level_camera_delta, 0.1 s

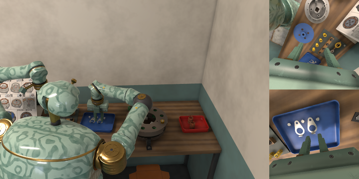R -188 945 1127, 0 100 0, 100 0 -6, 24. L -435 786 1026, 0 100 0, -41 0 91, 66. Base. Camera 991, 1 55 84, 100 -2 0

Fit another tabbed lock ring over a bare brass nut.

R500503501500500500500 L500500500 B500500500
